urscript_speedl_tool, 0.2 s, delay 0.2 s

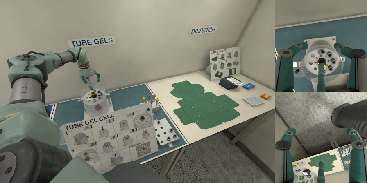R 541 205 -95, 0 100 0, -84 0 54, 142, tips 0 -82 147, 71 41 147, -71 41 147. L -328 484 660, -1 99 16, 74 -11 67, 79, tips 0 48 147, 42 -24 147, -41 -24 146. Base. Head 33 40. Camera 1550, 0 65 76, 100 0 0

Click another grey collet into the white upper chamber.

speedl(in_tool([0.000, 0.000, 0.000, 0.00, 0.00, 0.00]), a=5) # right
rq_move(0) # right
set_thumb([0.000, 0.000, 0.000]) # right
set_index([0.000, 0.000, 0.000]) # right
set_middle([0.000, 0.000, 0.000]) # right
speedl(in_tool([0.011, 0.006, 0.000, 0.00, -0.02, 0.39]), a=5) # left
rq_move(112) # left
set_thumb([0.000, 0.000, 0.000]) # left
set_index([0.000, 0.000, 0.000]) # left
set_middle([0.000, 0.000, 0.000]) # left
set_base([0.000, 0.000, 0.00])
set_head([0.00, 0.00])
